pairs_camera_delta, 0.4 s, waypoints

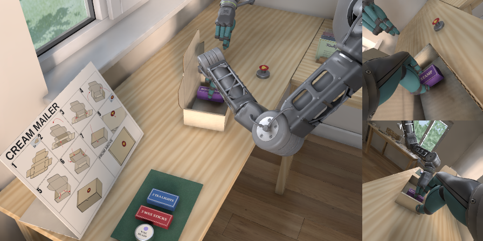R 167 -282 1409, -5 93 37, -29 34 -89, 16, tips 16 25 125, 16 68 125, 6 44 74, -10 41 66. L 112 -106 1372, -14 71 69, -29 64 -71, 18, tips 15 -25 125, 15 -70 125, 6 -45 63, -11 -43 55. Base. Camera 873, -2 -75 -66

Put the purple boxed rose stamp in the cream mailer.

R: grip=+1 thumb thumb_x=+0 thumb_y=+0 thumb_z=+0 index index_x=-1 index_y=+0 index_z=+1 middle middle_x=+0 middle_y=+0 middle_z=+0 ring ring_x=+0 ring_y=+0 ring_z=+0 | L: position x=+1 y=+13 z=+11 rotation rx=+0.0 ry=+0.0 rz=+0.1 grip=-15 thumb thumb_x=+1 thumb_y=-11 thumb_z=-2 index index_x=+1 index_y=+11 index_z=-2 middle middle_x=+0 middle_y=+0 middle_z=+0 ring ring_x=+0 ring_y=+0 ring_z=+0 | base forward=+0 left=+0 turn_left=+0.0
